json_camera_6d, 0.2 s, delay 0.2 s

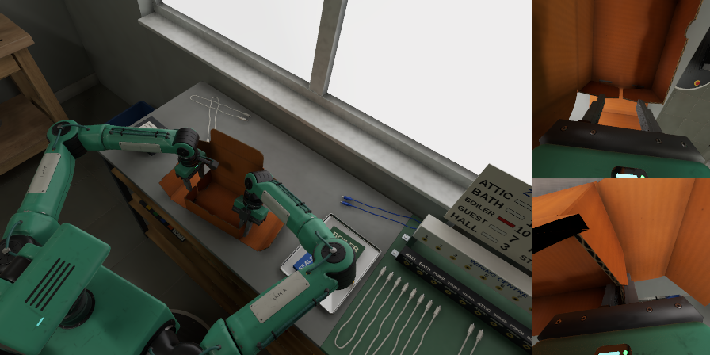R -79 187 1188, -27 83 49, 84 45 -30, 11. L -255 13 1230, -3 59 81, -55 67 -50, 58. Base. Camera 1888, 4 -59 -80
{"right": {"position": [-0.079, 0.187, 1.188], "rotation": [0.467, -0.334, 0.819, 0.842, 0.451, -0.296], "gripper": 0.011}, "left": {"position": [-0.255, 0.013, 1.230], "rotation": [0.837, 0.457, -0.301, -0.546, 0.669, -0.505], "gripper": 0.058}, "base": [0.000, 0.000, 0.000]}

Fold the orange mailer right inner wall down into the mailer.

{"right": {"position": [-0.079, 0.171, 1.163], "rotation": [0.465, -0.318, 0.826, 0.841, 0.450, -0.301], "gripper": 0.050}, "left": {"position": [-0.256, 0.020, 1.242], "rotation": [0.836, 0.462, -0.295, -0.547, 0.670, -0.502], "gripper": 0.058}, "base": [0.000, 0.000, 0.000]}
